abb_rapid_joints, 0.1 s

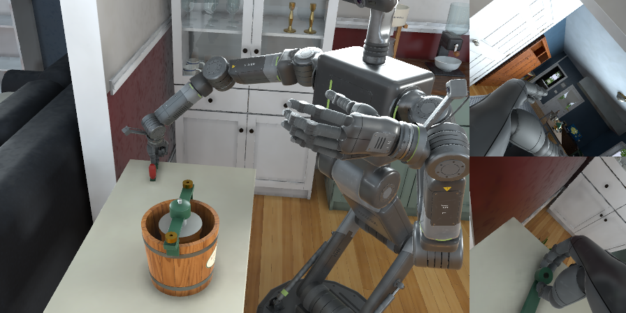R joints 65 60 -110 48 79 -61 121, 366 -665 19, 7 12 -99, -50 -85 -14, 21, tips 15 29 123, 23 65 125, 6 66 125, -10 40 60, -21 40 54. L joints 52 38 13 101 84 -64 72, 503 301 680, 25 -96 16, -96 -27 -11, 96, tips 15 12 123, 21 -106 124, 4 -106 125, -13 -107 122, -28 -104 102. Torso joints 338. Base. Camera 990 786 964, -49 -71 -50, -83 55 4
T_ROB_R: MoveAbsJ [64.9,60.2,-110.5,47.5,79.5,-61.2,121.1], vmax, fine, tool0;
T_ROB_R: g_MoveTo 21.4;
T_ROB_R: Set_thumb [15.0,29.2,123.4];
T_ROB_R: Set_index [23.5,65.5,125.3];
T_ROB_R: Set_middle [6.3,65.8,124.8];
T_ROB_R: Set_ring [-9.9,40.0,59.7];
T_ROB_R: Set_little [-21.3,39.7,54.0];
T_ROB_L: MoveAbsJ [51.5,37.9,12.7,100.7,84.1,-63.6,72.0], vmax, fine, tool0;
T_ROB_L: g_MoveTo 96.0;
T_ROB_L: Set_thumb [15.0,12.0,123.1];
T_ROB_L: Set_index [21.1,-105.7,124.2];
T_ROB_L: Set_middle [4.0,-106.2,125.3];
T_ROB_L: Set_ring [-12.6,-106.9,121.5];
T_ROB_L: Set_little [-28.1,-104.4,102.2];
Set_torso [338.3];
Set_base [0.0,0.0,0.0];

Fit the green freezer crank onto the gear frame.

T_ROB_R: MoveAbsJ [65.3,60.6,-110.5,48.1,79.2,-61.5,121.4], vmax, fine, tool0;
T_ROB_R: g_MoveTo 6.4;
T_ROB_R: Set_thumb [16.2,42.4,119.4];
T_ROB_R: Set_index [22.5,58.5,123.7];
T_ROB_R: Set_middle [6.3,58.8,122.5];
T_ROB_R: Set_ring [-9.9,41.1,57.6];
T_ROB_R: Set_little [-21.1,40.5,53.4];
Set_base [0.0,0.1,0.0];
